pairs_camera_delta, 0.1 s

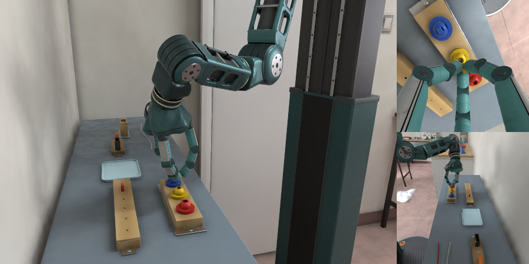R -44 83 667, 16 93 32, 72 12 -69, 4, tips 0 -10 152, 10 6 153, -9 5 152. Camera 347, 1 -96 -28

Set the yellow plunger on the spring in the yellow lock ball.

position x=-1 y=+13 z=+3 grip=-4 thumb thumb_x=+1 thumb_y=+5 thumb_z=-2 index index_x=-10 index_y=-6 index_z=-6 middle middle_x=+7 middle_y=-2 middle_z=-3
